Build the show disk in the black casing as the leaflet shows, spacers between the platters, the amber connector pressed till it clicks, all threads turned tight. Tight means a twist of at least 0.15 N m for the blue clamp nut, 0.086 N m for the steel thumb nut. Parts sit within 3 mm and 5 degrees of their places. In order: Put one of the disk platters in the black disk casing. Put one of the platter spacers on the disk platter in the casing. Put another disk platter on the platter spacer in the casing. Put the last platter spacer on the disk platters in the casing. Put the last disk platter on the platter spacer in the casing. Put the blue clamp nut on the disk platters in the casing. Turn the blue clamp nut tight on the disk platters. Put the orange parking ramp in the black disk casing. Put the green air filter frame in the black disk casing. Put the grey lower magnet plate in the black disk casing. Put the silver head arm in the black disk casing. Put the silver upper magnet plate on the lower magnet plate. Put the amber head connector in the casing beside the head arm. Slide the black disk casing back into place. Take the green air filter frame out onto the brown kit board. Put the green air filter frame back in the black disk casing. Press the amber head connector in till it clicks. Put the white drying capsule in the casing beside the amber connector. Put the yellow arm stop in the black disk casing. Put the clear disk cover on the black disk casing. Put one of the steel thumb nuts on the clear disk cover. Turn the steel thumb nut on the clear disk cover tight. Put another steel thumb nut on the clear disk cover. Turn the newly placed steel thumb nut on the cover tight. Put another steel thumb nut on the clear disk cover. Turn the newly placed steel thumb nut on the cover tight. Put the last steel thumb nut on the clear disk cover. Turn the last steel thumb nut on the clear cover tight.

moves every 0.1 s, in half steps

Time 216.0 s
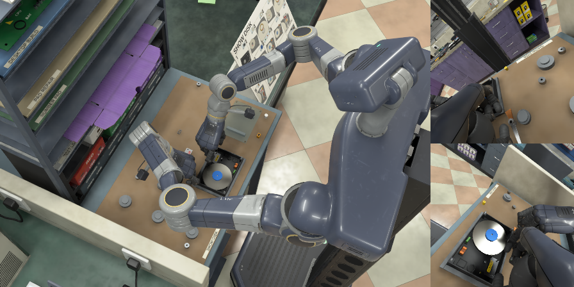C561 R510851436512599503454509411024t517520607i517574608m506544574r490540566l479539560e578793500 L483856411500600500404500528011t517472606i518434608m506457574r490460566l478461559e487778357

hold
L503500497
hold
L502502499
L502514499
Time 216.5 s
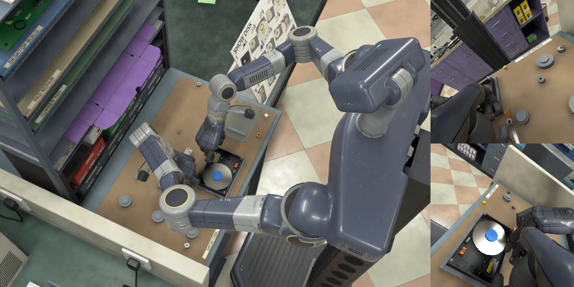C561 R510850435512599503454509411024t517520607i517574608m506544574r490540566l479539560e578793500 L483857410500600500404500528011t517472606i518434608m506457574r490460566l478461559e487778357

L504526498
L504526498
L502520499
L502510499500500500500
hold
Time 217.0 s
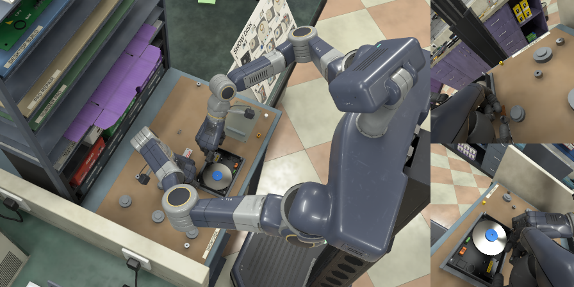C561 R510850435512599503454509411024t517520607i517574608m506544574r490540566l479539560e578793500 L484862411500600500404500528011t517472606i518434608m506457574r490460566l478461559e488782359

hold
Lt500496500i500504500
Lt500495500i500505500
hold
Li501505500
Li501505500
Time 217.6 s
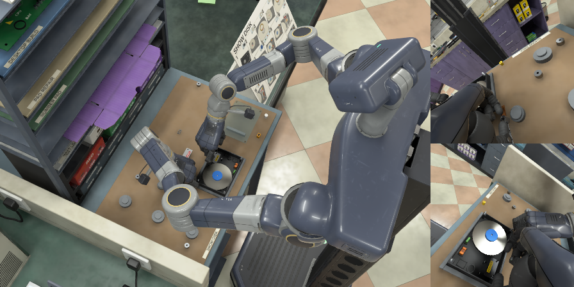C561 R510850435512599503454509411024t517520607i517574608m506544574r490540566l479539560e578793500 L484862410500600500404500528004t517467606i518439608m506457574r490460566l478461559e488782359

Lt501499500i501505500
Lt500498500i500505500
Lt501501500i500501500
Lt500498498i500502498m500500499r500499499l500500499
Lt501497498i501503497m500500497r500500497l501500497
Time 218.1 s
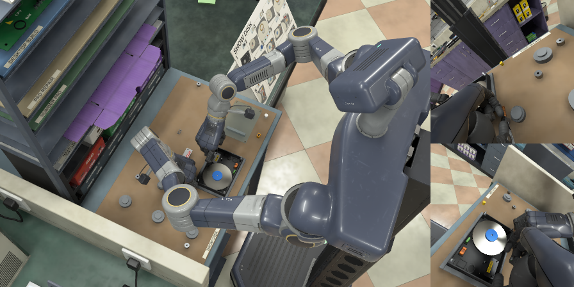C561 R510850435512599503454509411024t517520607i517574608m506544574r490540566l479539560e578793500 L484862410500600500404500528002t517467606i519443608m506457574r490460566l478461559e488782359

Lt500496498i500504498
Lm500500497r500500497
Li501504499m500500497r500500497l500500498
Lm500500497l500500498
Lm500500497r500500497l500499498
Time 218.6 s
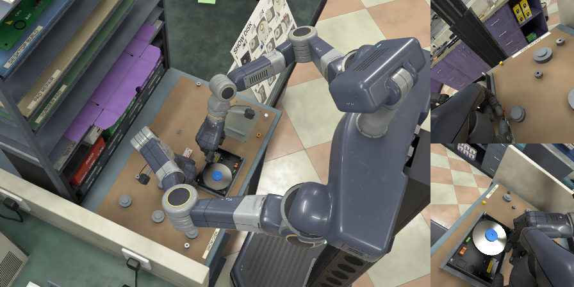C561 R510850435512599503454509411024t517520607i517574608m506544574r490540566l479539560e578793500 L484862410500600500404500528001t518466606i519443608m506456570r491460562l479461556e488782359

hold
L501492497m500500497r499499498l500499498
L501482497
L501466497
L503454497500494500500m500499498r500499499l500499499e490474487
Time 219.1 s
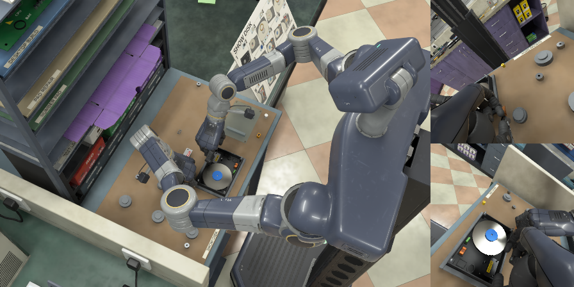C561 R510851435512599503454509411024t517520607i517574608m506544574r490540566l479539560e578793500 L484860410500600500404500528001t518466606i519443608m506456566r490459559l479460553e488780357

L507456492500468500500e487480458
L509468487500440500500e490494425
L511484482500428500500e496504409
L510494480500426500500e504512408
L513500481502424499500i500504497r500499499e512518406
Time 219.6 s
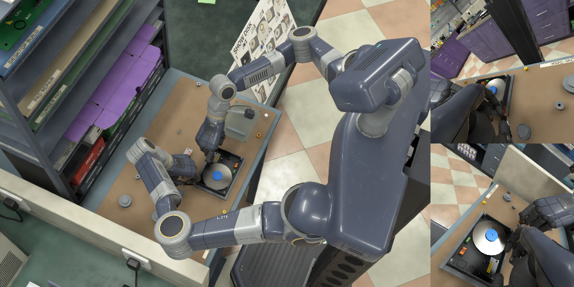C561 R510851435512599503454509411024t517520607i517574608m506544574r490540566l479539560e578793500 L485851407499600499403499476001t518466606i519443608m506455564r490459558l478459552e486778337

L512500483502424499500e518512406
L512498483500424500500e522506410
L512498483500424500500e529504414
L512498483500424500500e531498420
L512500483500424500500e529488429
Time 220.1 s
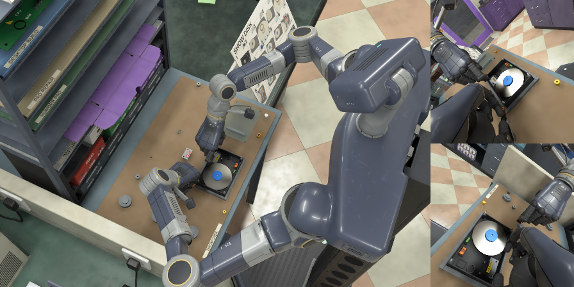C561 R510850435512599503454509412024t517520607i517574608m506544574r490540566l479539560e578793500 L488851403500600499443499418002t518466606i518443608m506455564r490458557l478459552e493779312

L512500483500424500500e523474441
L510498484501426502500e515460456
L511498486500432500500e513470465
L512498488502438499500e523508469
L512500488500438500500e536544468
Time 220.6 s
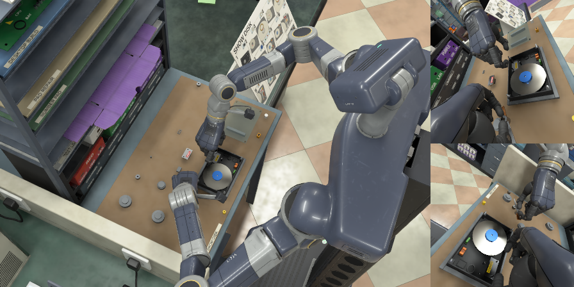C561 R510851435512599503454509411024t517520607i517574608m506544574r490540566l479539560e578793499 L491852398500600499506499400001t518466606i518443608m506455564r490458557l478459552e498774300

L511500486500436500500e552576469
L509498485501434502500
L509498485499428503500
L509500485498424501500
L509502485498424501500
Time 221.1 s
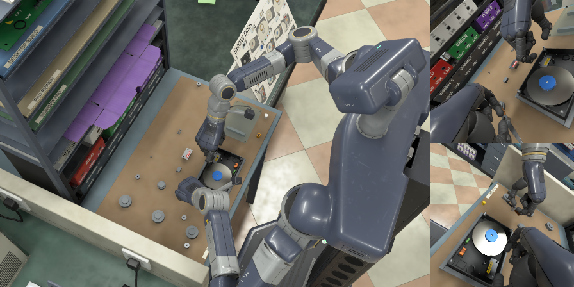C561 R510850435512599503454509412024t517520607i517574608m506544574r490540566l479539560e578793500 L494851395501600501565500424001t517466606i519444607m506455564r490458557l478459552e517800295

L509508485498430501500
L508526488498448501500
L506542493496470502500
L505542496496486502500
L503532497
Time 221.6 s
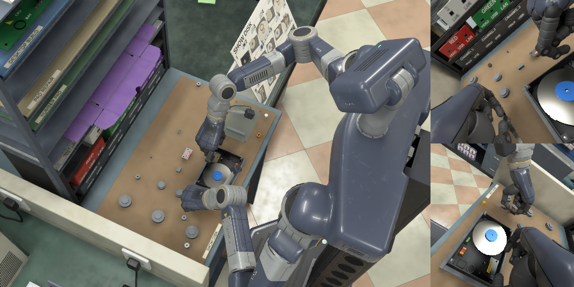C561 R510850435512599503454509411024t517520607i517574608m506544574r490540566l479539560e578793499 L495858392500600500590500457001t517466606i519444607m506455564r490458557l478459552e527813302

L503524497
L502516499
hold
hold
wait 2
Lt500498499i501503499
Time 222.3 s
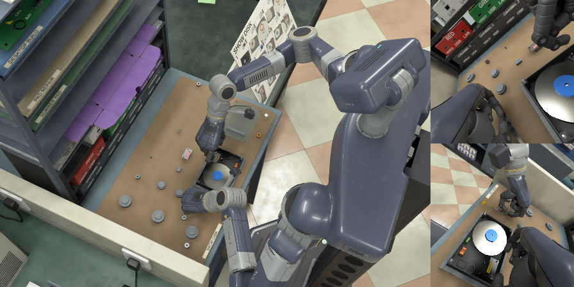C561 R510850435512599503454509411024t517520607i517574608m506544574r490540566l479539560e578793499 L495862392500600500590500457001t517466606i519444607m506455564r490458557l478459552e528814302

Lt500499500i500501500
Lt500501500i500499500
Lt500503501i499497500
Lt500504500i499496500
L502500499t500505500i499493500m500501503r500500502l500500502
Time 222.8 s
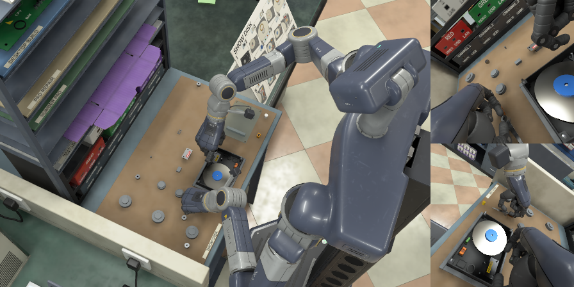C561 R510851435512599503454509411024t517520607i517574608m506544574r490540566l479539560e578793500 L495862392500600500590500457005t517468607i518441607m506455564r490458557l478459552e528814302

Lt500503500m500501506l500501504
Lt500501500m500501507r500502506
L502496499m500500506l501502505
L502490499m500500504r500501504
L502480499r500500502
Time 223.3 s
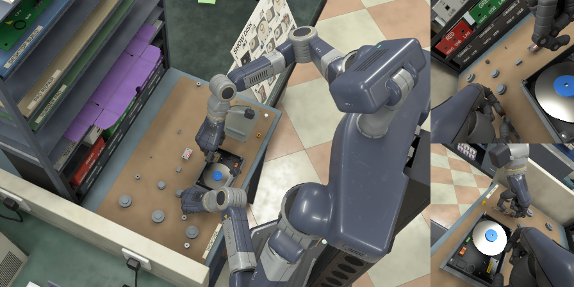C561 R510850435512599503454509411024t517520607i517574608m506544574r490540566l479539560e578793500 L495861392500600500590500457010t517471606i518436607m506457572r490460564l479461558e528814302

L502468499m500500502r500500502l500500501
L502458499r500500502l500500501
L502454499
L502462499e488494503
L502478499
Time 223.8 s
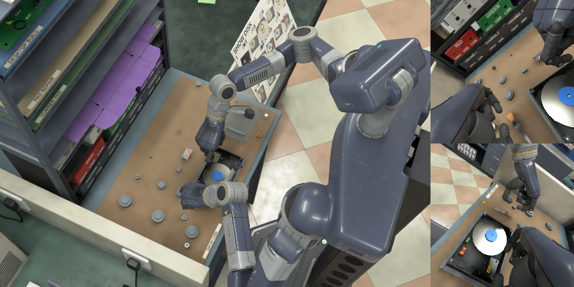C561 R510850435512599503454509411024t517520607i517574608m506544574r490540566l479539560e578793499 L495851392500600500590500457010t517471606i518435607m506457574r490460566l479461560e526813303

hold
hold
R500500496500502500500i500499500 L502496499
R495498480501510502500t500504500i500495500 L499482498500504500500
R489498461500518504500 L492466497500512500500
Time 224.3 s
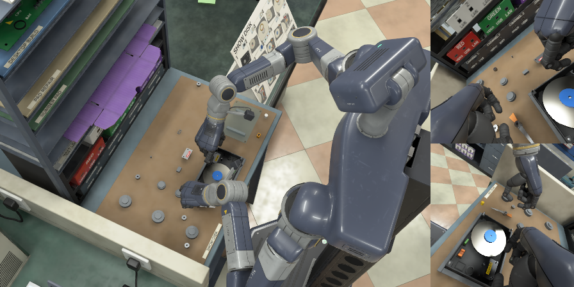C561 R509851434512599503451509413023t517520607i517573608m506544574r490540566l479539560e577793499 L494849392500600500590500456010t517471606i518435607m506457574r490460566l479461560e525812303

R481500436501530506500i500495500 L472466493499534498500
R474502420501540506500t501503500i501495500 L453476489499554498500
R468500407502546508500 L440482486502564499500
R468500402501548511500t500503500 L440484484502568499500
R468498402501548511500t500503500 L441484483502564499500
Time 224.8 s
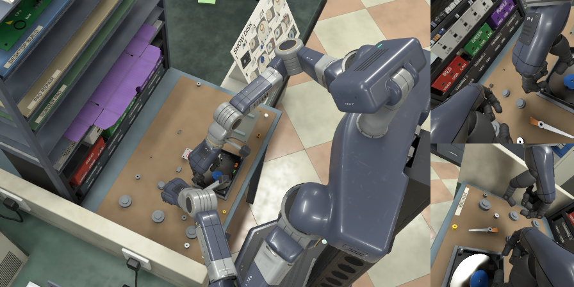C561 R502851415507600501426506433015t517525607i518566608m506544574r490540566l479539560e567799490 L484843390500600499564499423010t517471606i518435607m506457574r490460566l479461560e515793292

R471500410500546509500t500502500e445536424 L446484488503558501500
R476506425500538509500t500500499i500497499m500500499r500500499l500500499e455528431 L456486491503546501500
R483514444502528508500t500501499i499500500m500500501r499500500l500501500 L472492496502532499500
R490522469502516504500t500501500m500500501l501500500 L487496500502516499500
R498526490501506502500m500500501r500500501l500500501
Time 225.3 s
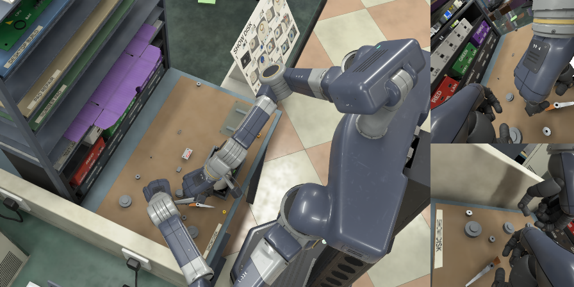C561 R495854394501600500407501463011t517528606i517565608m506543575r490540565l479539559e557806473 L471840387501600500525500403010t517471606i518435607m506457574r490460566l479461560e508781291

R502518499499502503500
L504498500
hold
hold
R505512502500502500500
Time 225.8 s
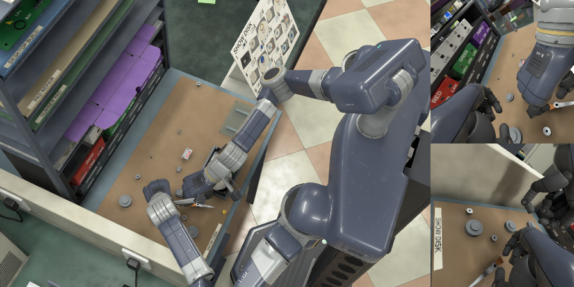C561 R495857393500600500407500464011t517529607i517566608m506543575r490540566l478539560e558808472 L472840387500600500525500403010t517471606i518435607m506457574r490460566l479461560e509782291

R508526503500506500500
R505528502
R503520501
R504510500
R503502501
